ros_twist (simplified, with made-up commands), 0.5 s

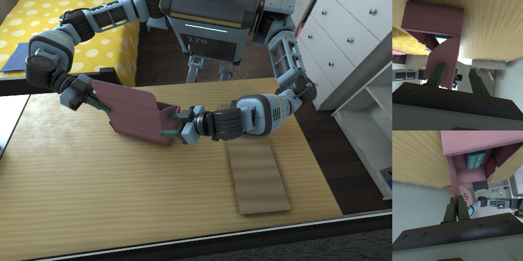R 594 -234 166, 2 86 -50, -100 -1 -7, 6. L 606 -16 166, -5 -87 -50, 99 -10 7, 56. Base. Camera 886 143 653, -50 -12 -86, -26 96 2

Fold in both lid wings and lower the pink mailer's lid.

right_twist: {linear: {x: 0.001, y: -0.001, z: 0.000}, angular: {x: 0.01, y: 0.00, z: 0.00}}
right_gripper: {position: 0.000}
left_twist: {linear: {x: 0.011, y: -0.075, z: 0.002}, angular: {x: 0.01, y: 0.00, z: -0.08}}
left_gripper: {position: 0.034}
cmd_vel: {linear: {x: 0.000, y: 0.000}, angular: {z: 0.000}}
